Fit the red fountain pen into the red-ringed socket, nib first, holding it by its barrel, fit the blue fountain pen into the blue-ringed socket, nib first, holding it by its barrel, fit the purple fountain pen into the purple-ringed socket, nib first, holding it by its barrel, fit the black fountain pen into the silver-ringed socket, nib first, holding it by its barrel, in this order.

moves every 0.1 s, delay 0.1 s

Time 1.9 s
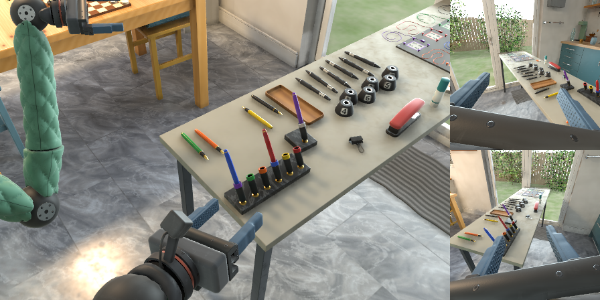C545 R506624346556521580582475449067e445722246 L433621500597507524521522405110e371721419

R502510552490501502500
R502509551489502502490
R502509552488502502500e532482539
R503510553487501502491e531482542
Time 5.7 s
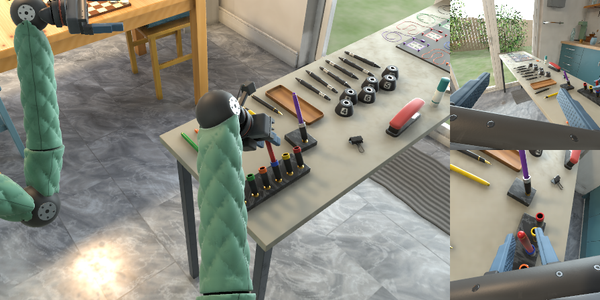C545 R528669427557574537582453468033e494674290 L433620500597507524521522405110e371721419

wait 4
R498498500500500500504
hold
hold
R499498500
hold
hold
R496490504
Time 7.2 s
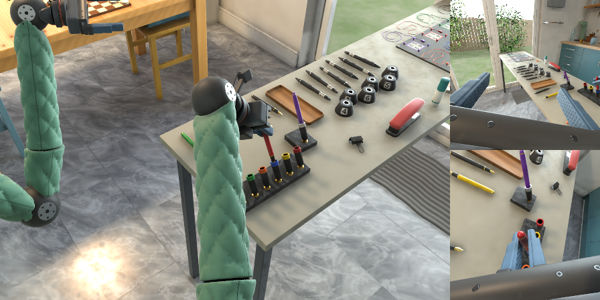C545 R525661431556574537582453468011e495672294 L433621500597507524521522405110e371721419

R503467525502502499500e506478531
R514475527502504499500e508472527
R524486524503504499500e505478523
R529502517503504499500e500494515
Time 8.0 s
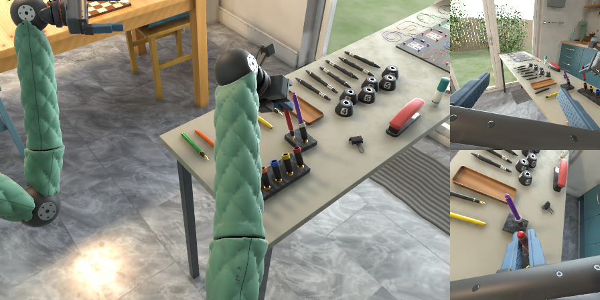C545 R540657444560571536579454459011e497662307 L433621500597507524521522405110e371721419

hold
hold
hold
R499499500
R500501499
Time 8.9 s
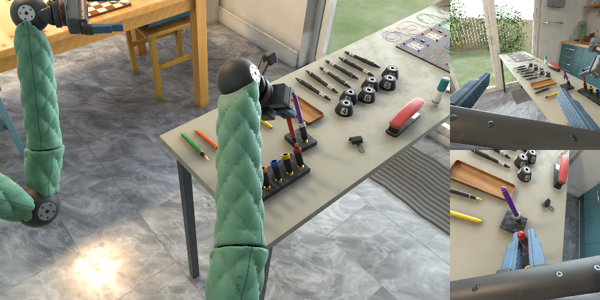C545 R540659443560571536579454459011e497663305 L433621500597507524521522405110e371721419

R500504498
R500503498
R501503498
R501503498
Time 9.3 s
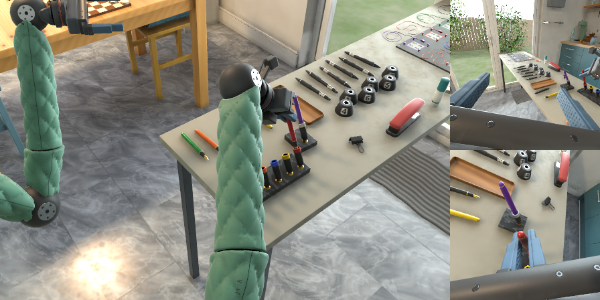C545 R541662442560571536579454459011e497664304 L433621500597507524521522405110e371721419

R500503498
R500503498
R500503497
R500503497
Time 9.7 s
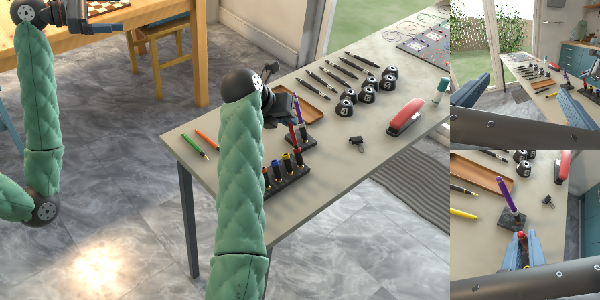C545 R542664441560571536579454459011e496665303 L433621500597507524521522405110e371721419

R500503498
R501503498
R501503498
R501503497
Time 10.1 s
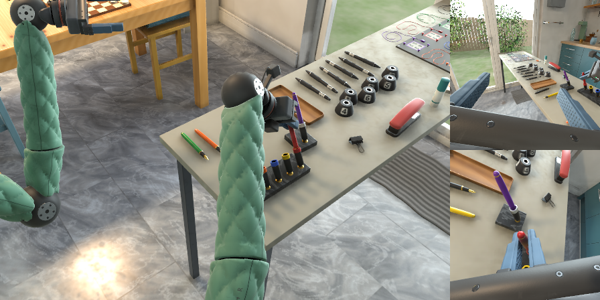C545 R543666440560571536579454459011e496666301 L433621500597507524521522405110e371721419

R500504497
R500503498
R500502499
hold
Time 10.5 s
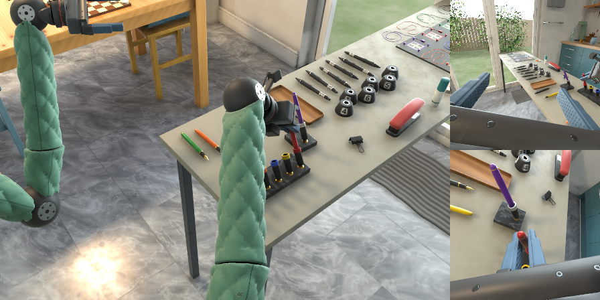C545 R543668439560571536579454459011e496667300 L433621500597507524521522405110e371721419

hold
hold
R498498500500500500522
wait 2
R499498500
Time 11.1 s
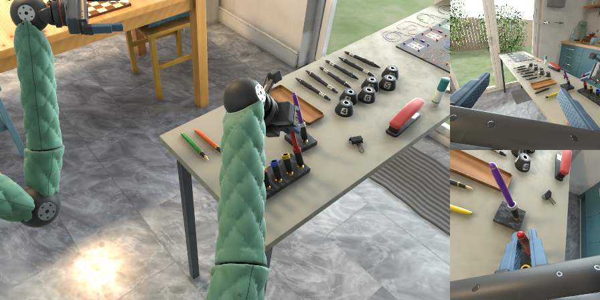C545 R543668439560571536579454459025e496667300 L433621500597507524521522405110e371721419

hold
hold
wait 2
R494490500
R488482500
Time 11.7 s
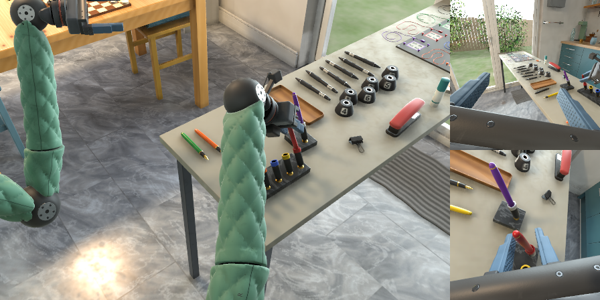C545 R543668439560571536579454459033e496667300 L433621500597507524521522405110e371721419

R477475498
R467474496500499500500
R459471492499499500500
R456472489499499500500
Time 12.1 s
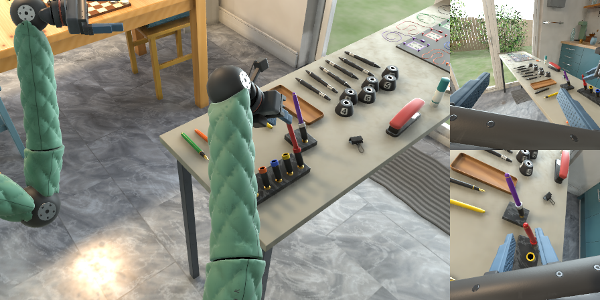C545 R533659437560571537579454460033e497665300 L433621500597507524521522405110e371721419

R455474485499499500500
R456477481498498500500e507484490
R456481476498498501500e508482485
R458487471498498501500e509479477
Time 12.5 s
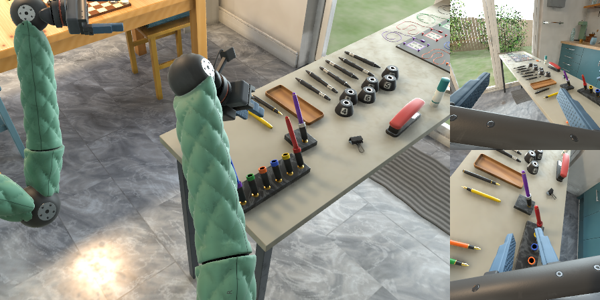C545 R515649430560571537580453463033e499661297 L433621500597507523521522405110e371721419

R462500467498498501500e507483469
R469509465498498500500
R477521467498498501500
R487528474498498501500
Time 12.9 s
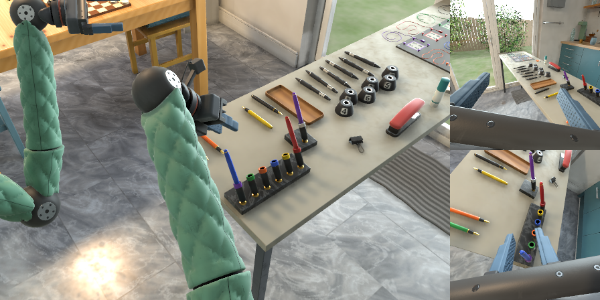C545 R501650416558572537581452466033e502654285 L433620500597507524521522405110e371721419

R496526483
R501518493
R501509498
R500502500500499500500
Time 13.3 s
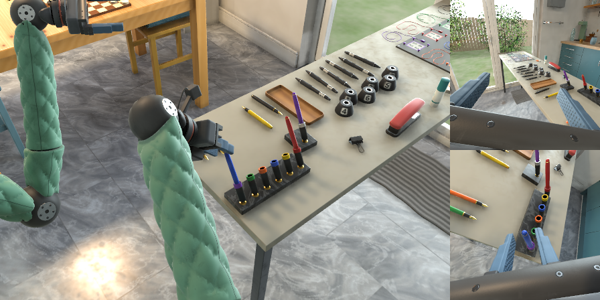C545 R500660410557573537582452468033e500658276 L433621500597507524521522405110e371721419

R499498500
R499498500500500500500
R499499500
R502504500
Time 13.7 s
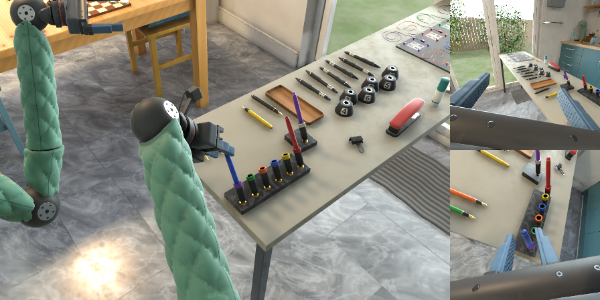C545 R500660410557573537582452468033e500659275 L433621500597507524521522405110e371721419

R505509499
R507514499
R508515499
R507513499
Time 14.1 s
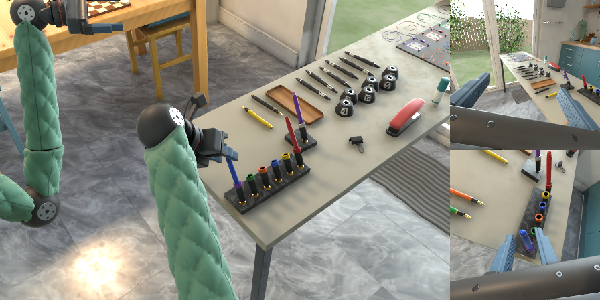C545 R503665410557573537582453468033e499660273 L433621500597507524521522405110e371721419

R505509499
R502504500
hold
hold
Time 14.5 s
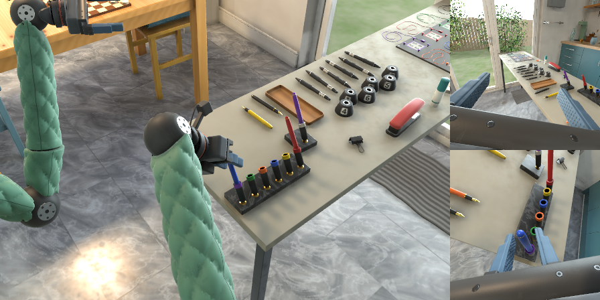C545 R505668410557573537582452468033e498662271 L433621500597507524521522405110e371721419

R499499500500500500474
R499499500
hold
hold
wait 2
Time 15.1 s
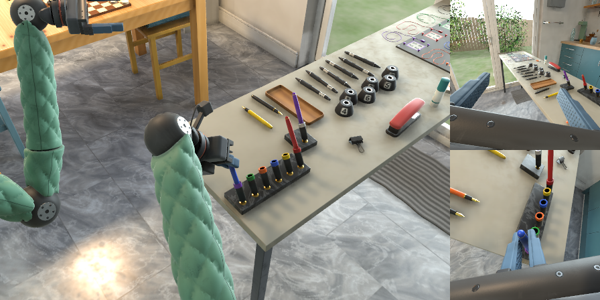C545 R505669410557573537582453468011e498662271 L433621500597507524521522405110e371721419

hold
R498498500500500500504
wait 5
R496491504
R493482508
R490475512
R490472514
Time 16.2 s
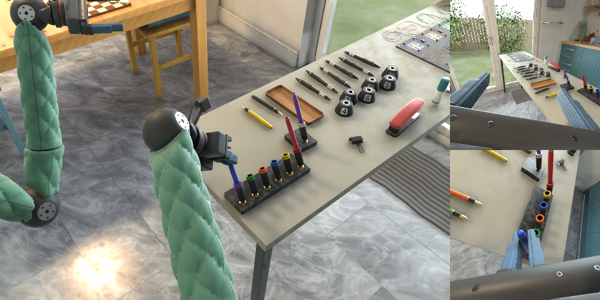C545 R504665411557573537582453468011e499661274 L433621500597507524521522405110e371721419

R494468519500501500500
R501466524501502499500
R512469531502502499500
R523476534503503499500
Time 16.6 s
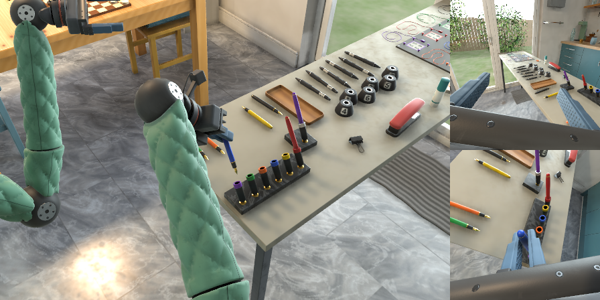C545 R503652420558573537581453466011e501655289 L433621500597507524521522405110e371721419

R533488530503504499500
R537501523503503499500
R536513513502502499500
R531520505502502499500
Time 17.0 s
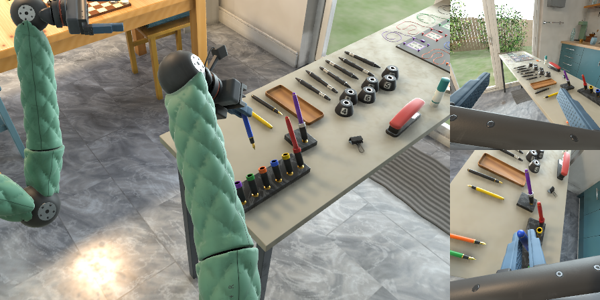C545 R517649432560571537580454461011e501654296 L433621500597507524521522405110e371721419

R520520498
R510516495
R502508496
hold
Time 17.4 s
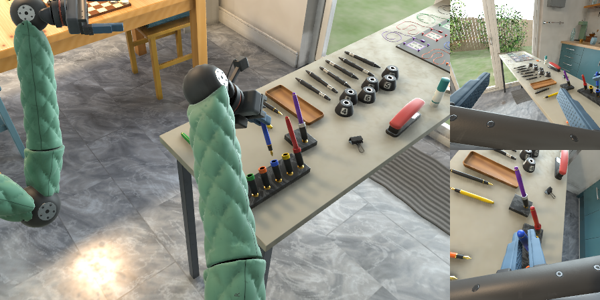C545 R525657432561571537579454459011e501657292 L433621500597507524521522405110e371721419

hold
R499499500
R500500498
R500502497
R500503497
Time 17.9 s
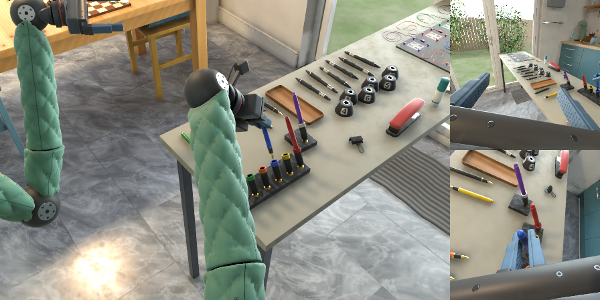C545 R525658432561571537579454459011e500657292 L433621500597507524521522405110e371721419

R500504498
R501504498
R501503498
R500503497
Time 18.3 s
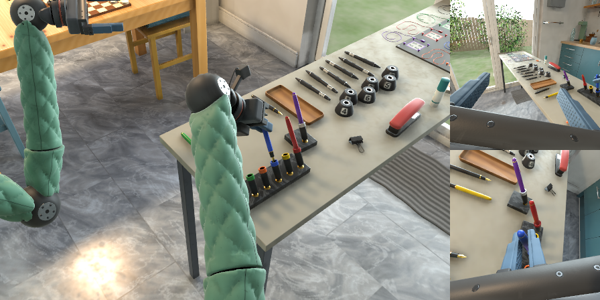C545 R526660430561571537579454459011e500658290 L433621500597507524521522405110e371721419

R500504497
R500504498
R500503498
R500503498
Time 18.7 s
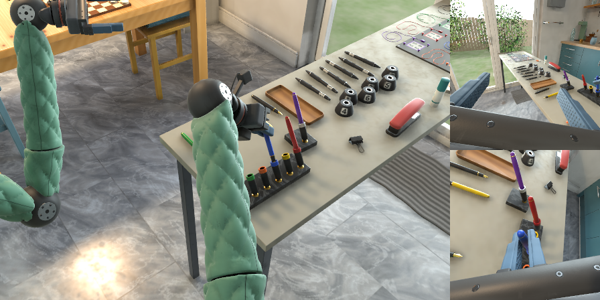C545 R526662429561571537579454459011e500659289 L433621500597507524521522405110e371721419

R500503498
R500503498
R501503498
R501503498
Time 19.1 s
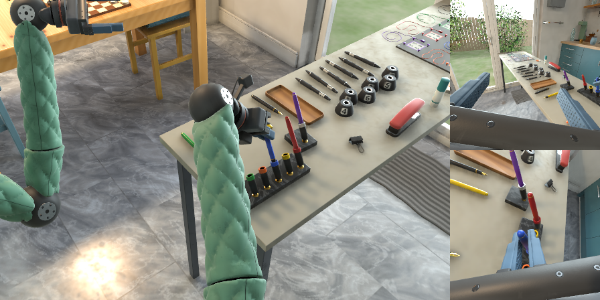C545 R527664428561571537579454459011e500660287 L433621500597507524521522405110e371721419

R500503498
R500503497
R500504497
R501504497
